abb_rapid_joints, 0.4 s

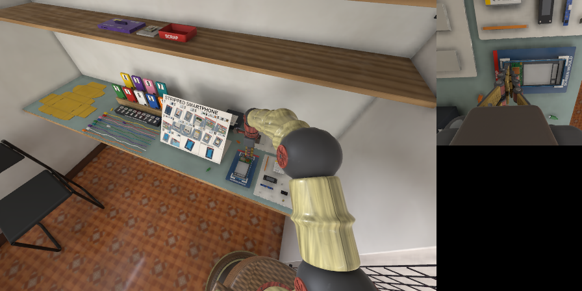R joints -34 24 32 71 -5 54 119, 578 353 852, 2 -8 -100, -99 -15 0, 0. Torso joints 130. Camera 41 235 1613, 52 31 -79, 52 -86 0
MoveAbsJ [-34.5,24.4,32.2,71.2,-5.1,53.7,119.1], vmax, fine, tool0;
g_MoveTo 0.0;
Set_torso [129.7];

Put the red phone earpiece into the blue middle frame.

MoveAbsJ [-34.7,24.5,32.1,71.0,-5.1,54.0,119.3], vmax, fine, tool0;
g_MoveTo 0.1;
